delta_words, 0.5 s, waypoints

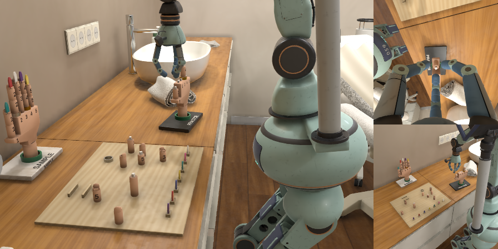R -51 274 1171, 0 100 1, -64 -1 77, 27, tips 0 -22 147, 18 10 146, -19 11 146. Base. Camera 482, 0 36 93, 100 1 0

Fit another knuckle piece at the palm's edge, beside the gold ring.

R left 37 down 58 near 114 ccw 43 open 3t500499501i502501501m498501501 B500500500
